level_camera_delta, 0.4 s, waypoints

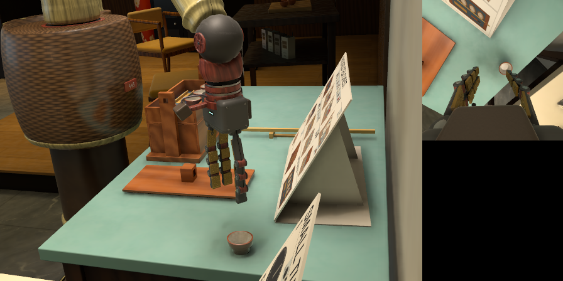R 1 415 847, 0 100 1, 43 1 -90, 69. Base. Camera 1313, -3 35 93, 100 9 0

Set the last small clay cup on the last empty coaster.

R508532452498520500500 B500500500
